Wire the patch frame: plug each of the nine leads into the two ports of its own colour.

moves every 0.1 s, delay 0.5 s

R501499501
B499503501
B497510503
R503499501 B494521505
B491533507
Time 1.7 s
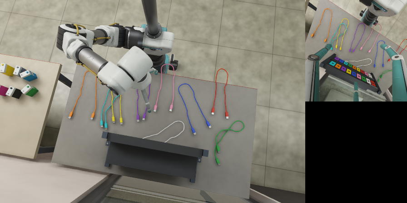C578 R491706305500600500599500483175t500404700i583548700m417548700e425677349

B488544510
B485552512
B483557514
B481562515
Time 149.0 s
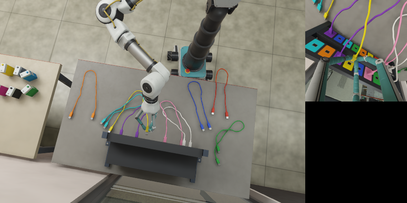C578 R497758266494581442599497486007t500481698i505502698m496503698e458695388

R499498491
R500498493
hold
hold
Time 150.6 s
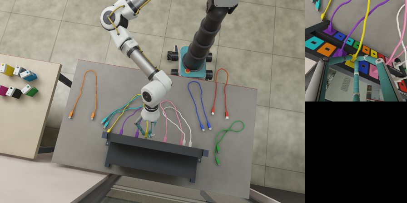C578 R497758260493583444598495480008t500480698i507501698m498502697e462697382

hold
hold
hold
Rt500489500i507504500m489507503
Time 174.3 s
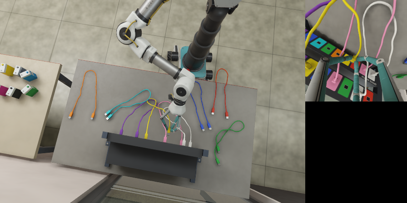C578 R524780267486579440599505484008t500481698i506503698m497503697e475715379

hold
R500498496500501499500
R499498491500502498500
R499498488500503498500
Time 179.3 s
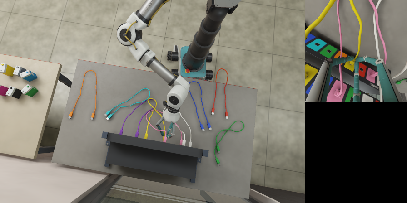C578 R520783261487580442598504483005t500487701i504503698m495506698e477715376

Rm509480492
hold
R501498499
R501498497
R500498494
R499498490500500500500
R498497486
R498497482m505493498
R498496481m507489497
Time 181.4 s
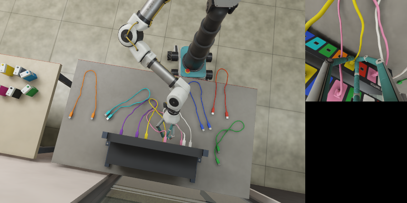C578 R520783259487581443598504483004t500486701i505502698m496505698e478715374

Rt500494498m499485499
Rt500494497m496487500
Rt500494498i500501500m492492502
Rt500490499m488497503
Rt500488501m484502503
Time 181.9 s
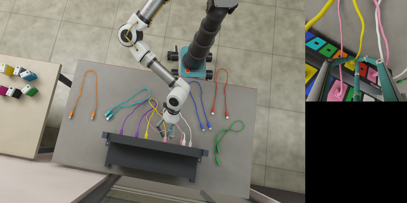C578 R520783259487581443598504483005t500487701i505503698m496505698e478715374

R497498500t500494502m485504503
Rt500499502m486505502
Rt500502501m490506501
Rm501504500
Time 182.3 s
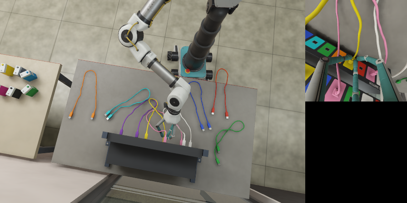C578 R522783259487581442599503483012t500476698i508504700m496500699e478715374

Rt500501500m509500499
Rt500501500m510496499
Rm507496499
Rm504497499
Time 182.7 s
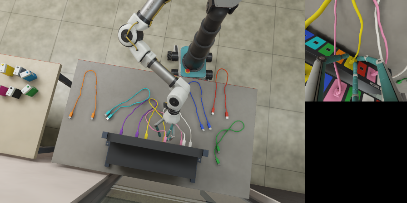C578 R521783259487581442598504483027t500468700i508504700m482505701e478715374

Rm506496498
R502495505m508495497
R504488512m510494496
R505478520m510494495
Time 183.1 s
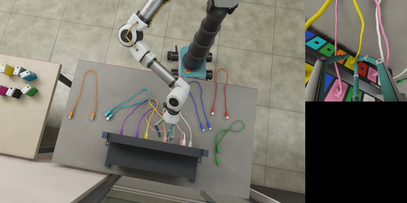C578 R520782258487581442598504483021t500471700i508504700m490506701e478715374

R506468528m507495496
R506458527m497502501
R505448521m494504503
R500441513m494504503
R493438509500502500500m497503502
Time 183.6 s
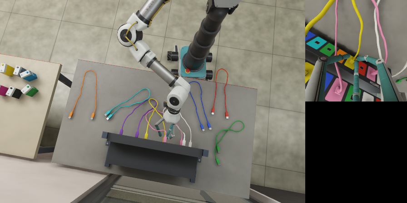C578 R521780261487581442598504483014t500471700i508504700m498500697e476714376

R479449510501504499500
R461467512501508499500
R445484515501511499500m499500500
R436494516501512499500e471475531
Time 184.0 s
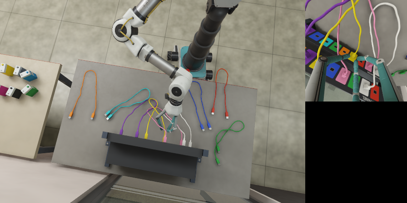C578 R522765268487580442598504483017t500471700i508504700m494503699e471709378

R434498517501512499500
R434498516501513499500
R435504517501513498500
R437512515500513498500
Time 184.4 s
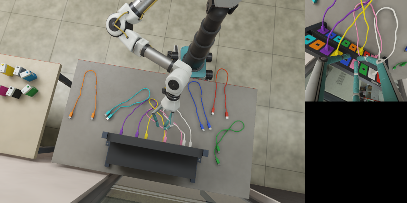C578 R512752272484581444597503476019t500471700i508504700m493504700e464702381

R440523515500513498500
R445534514500513499500
R449541513500513499500
R451545512500513499500
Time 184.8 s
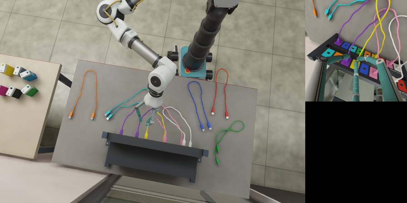C578 R489752277478582447593501463019t500471700i508504700m492504700e456694391

R451546512500513499500
R451546512500513499500
R452547512500513499500
R454546512500513499500
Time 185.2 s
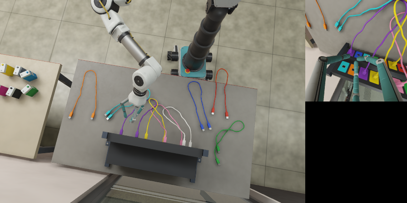C578 R470762281472583451586499450019t500471700i508504700m492504700e453691399

R460543510500511499500
R471537508500508499500
R483527505
hold
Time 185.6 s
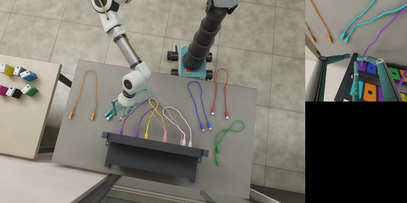C578 R453778285467583456578498438019t500471700i508504700m492504700e453694402

R498505502
hold
hold
hold
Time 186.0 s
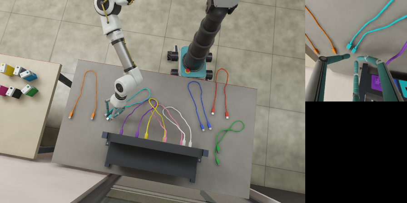C578 R442791288464584460571497430019t500471700i508504700m492504700e455698402

R503506501498501502500e502503499
R504514502496501503500
R504519503496500504500
R501517505
R501511504
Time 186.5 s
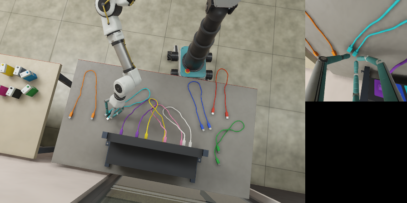C578 R441793288463584460571497430019t500471700i508504700m492504700e455699402

Rt500499500
hold
Rt500496501
Rt500494502
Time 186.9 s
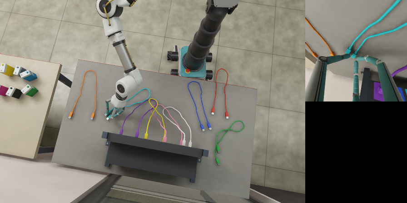C578 R441797288460581457571497429019t500471700i508504700m492504700e456702402

Rt500492503
R502503503t500491503
R501496503t500491503
R504491508
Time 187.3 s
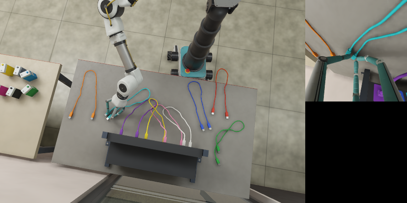C578 R441797288459580456571498430017t500473699i508504700m492504700e457702402

R512486516501501499500t500494501
R518487520t500501499
R519494520502500500500t500506498
R515501515t500506499
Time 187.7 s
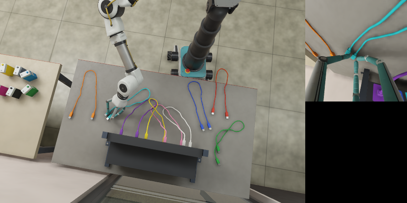C578 R442797288459580456571498430020t500470700i508504700m492504700e456702402

R509503509t500504499
R504501504
hold
hold
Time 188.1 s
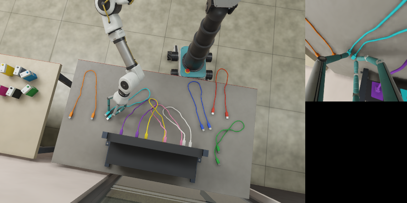C578 R445794293460581458571498429021t500467700i508504700m492504700e454699405

R501504500500500501500
R501509499
R501513499
R499512500500500501500
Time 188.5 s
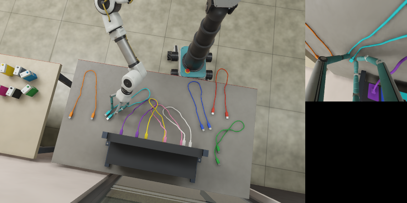C578 R447795295460582458571499429019t500471700i508504700m492504700e454699406

R500508501
hold
hold
hold
hold
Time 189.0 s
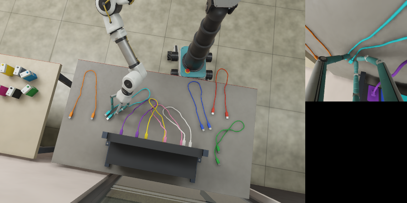C578 R447798295459581459571500429019t500471700i508504700m492504700e455701405

Rt500509501m507496496
Rt500517496i493496496
R501500501t500518495i488493494
Rt500517495i490495495m503499499
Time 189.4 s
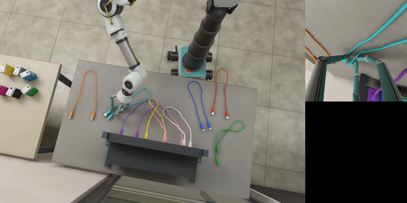C578 R447800295459581458571500430018t500472699i507504699m492504700e456702405

Rt500513497i494497498
Rt500513497i495498498
Rt500514496
Rt500514496
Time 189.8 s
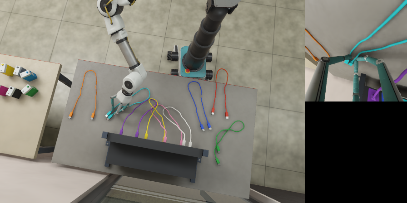C578 R447800295459581459571500429004t500485697i505503698m497501697e456702405

Rt500515495i496495498
Rt500515494
Rt500515494
Rt500515494
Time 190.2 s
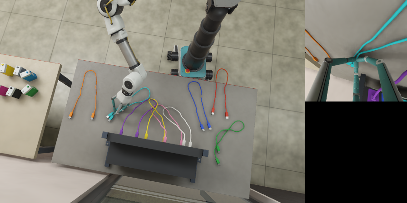C578 R447800295459581459571500430000t500492696i504505698m496504697e456702405

Rt500515494
Rt500515494
hold
R504499501500499500500t500516494
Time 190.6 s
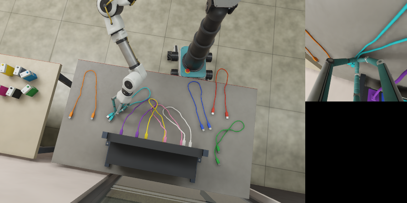C578 R447800295459581459571500430001t500496696i505507698m496506698e456702405

R510499501500497500500
R515499501500495500500
R518498501499494500500t500516493
R516498501499495500500
hold
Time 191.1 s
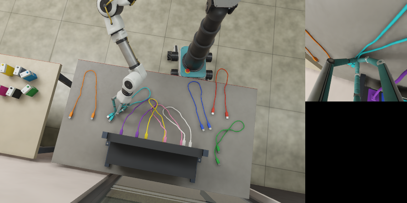C578 R447800295459581459571500430001t500497696i505508698m496507698e456702405

R506499501
Rt500516493
hold
hold
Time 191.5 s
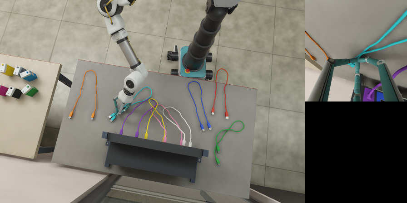C578 R451800295461581456574500433001t500498696i505509698m496508698e456702406

hold
hold
Rt500493503i503496501m497496501
Rt500487502
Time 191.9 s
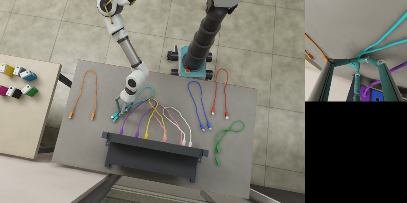C578 R453800295462581455576500435001t500498696i505509698m496508698e456702406

hold
Rt500488501i502495500
Rt500487502i503496501
Rt500486501i504496501
Rt500490501i504498502m500500501
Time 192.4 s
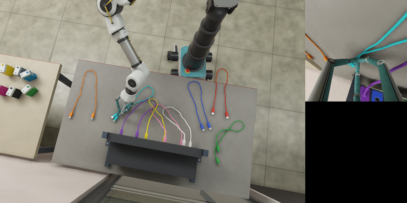C578 R453800295462581455576499435003t500495697i506508699m494506699e456702406

Ri504501502
Ri504504502
Ri504507502
Ri504509501
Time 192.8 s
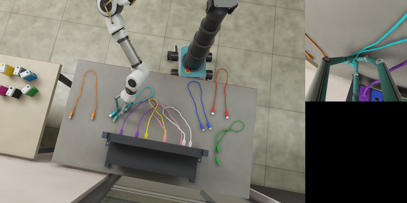C578 R453800295462581455576499435012t500479699i507502699m493504699e456702406

Ri504510501
Ri505507500
Ri505501501
R501497499501499500500i505494501
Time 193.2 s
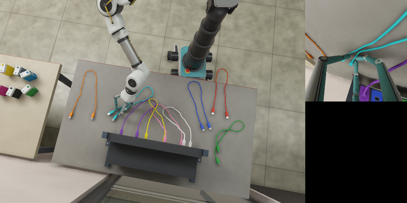C578 R453800295462581455576500435016t500473699i507502700m493504700e456702406

R502491496i504489501
R499486491502498500500i503486501
R493483484504497500500i500488501
R488482481505496499500i496501500
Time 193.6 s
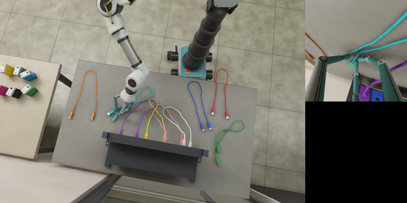C578 R453800295462581455576500435020t500473699i508511699m493504700e456702406

R487485481506495499500i496508499
R490488486
R494492492i500504500
R498495497501499500500i500502500
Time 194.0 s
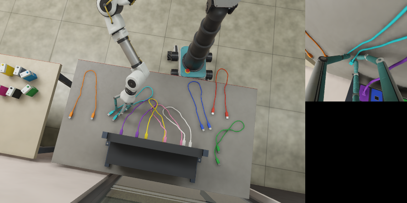C578 R453798293462581456577500436020t500471699i512497700m493504700e455701404

hold
R501498501
hold
R501500502
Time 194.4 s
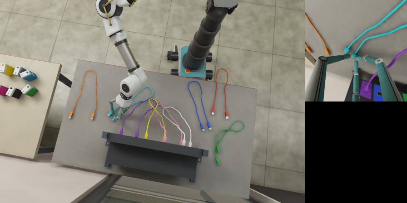C578 R449794287465584459580503439017t500471699i508503700m493504700e456699401

R501507502497500502500
R502514503495500503500
R502519504495499503500
R501518504496499502500
R501512503
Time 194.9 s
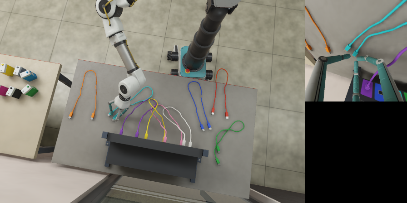C578 R449793287466585459580504440018t500471699i508504700m493504700e456699400

R501506502499500501500
hold
Ri502500501
Ri503500501
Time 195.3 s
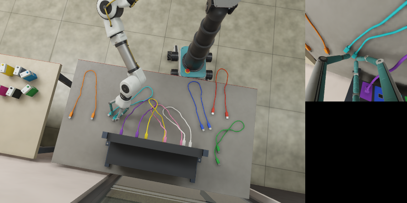C578 R448798287464582456580503440018t500471699i508504700m493504700e457702402

Ri505500502
Rt500509501i503500501m507496496
Rt500518496i493495496
Rt500519495i489492494
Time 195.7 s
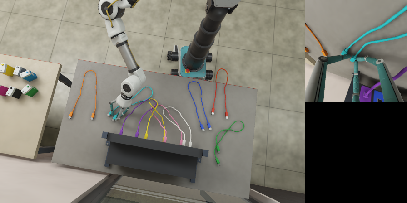C578 R449800287463581455580503440017t500471699i506504699m493504700e457703402

Rt500519494i488492494m506496497
Rt500519494i487489493m510492495
Ri487486493m513487493
Rt500517494i489483493m513485493
Ri490481492m512484492
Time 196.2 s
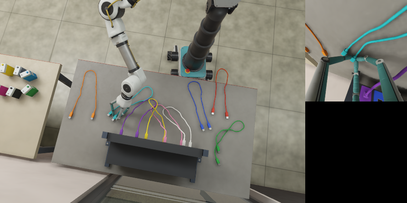C578 R448800288463581455580503440009t500480699i505504698m496504698e457704402

Ri490480492m511483492
hold
hold
hold
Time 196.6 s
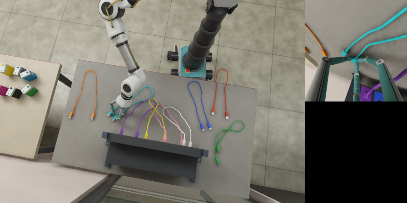C578 R448800288463581455580503440008t500483698i504505698m496505698e457704402

hold
hold
R500498500
hold
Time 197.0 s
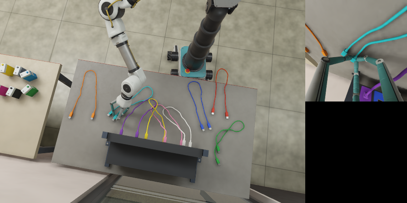C578 R448800287463581455580503440007t500480698i505502698m496502697e457704402

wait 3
R501487501
R501475501499499500500
R501457502499497501500
R501445503498494501500
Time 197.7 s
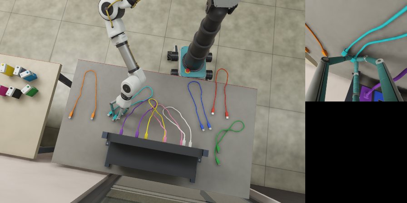C578 R448800287463581455580503440007t500480698i506502698m496502697e457704402

R501434504498491502500
R500429504497489502500
R501427504497488502500
R503428504497488502500
R513434501496487501500
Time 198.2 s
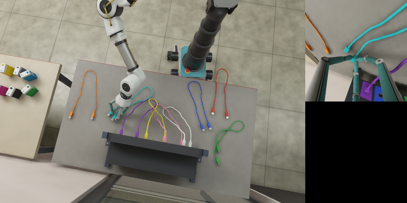C578 R448792287463580453581503442007t500480698i506502698m497502697e454697404

R525443497496486501500
R542462491496486501500
R556479487496486501500
R565493484496487501500
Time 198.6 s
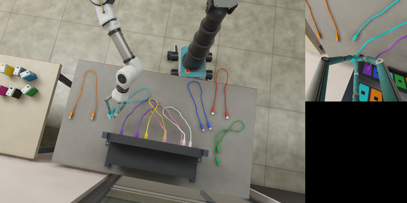C578 R448770288467578447587503451007t500480698i506502698m497502697e448682411

R569498483496488501500e507526482
R569499483496488501500
R567500483496488501500
R556510486496489501500
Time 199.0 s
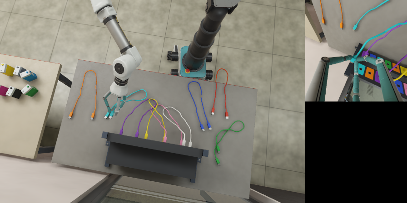C578 R457753286475575439594503465007t500480698i506502698m497502697e446675413

R543522490497492500500
R525536495498495500500
R512544498
R502549500
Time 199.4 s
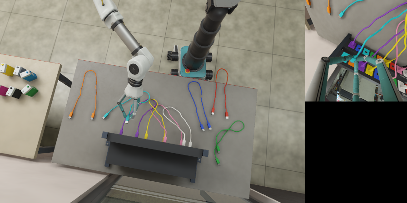C578 R479752280483572433598503478007t500480698i506502698m497502697e449685406

R496550500
R488547498
R481543494
R481532486
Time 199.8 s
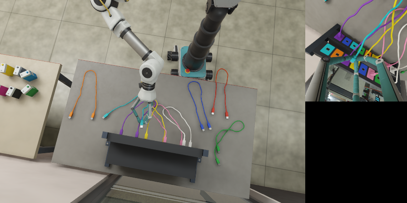C578 R492760276489570430599503487007t500480698i506502698m497502697e453694402

R485521481
R493510483
hold
hold
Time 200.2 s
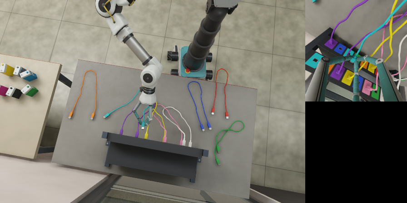C578 R491775275489570429599502487007t500480698i506502698m497502697e456701402

hold
hold
R499497494503501498500
R497496489506502497500
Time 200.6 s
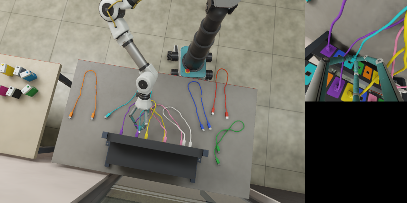C578 R486783270489570429599502487007t500480698i506502698m497502697e458705400

R497495485507502496500
R499497487506502497500
R499498490
R500498492
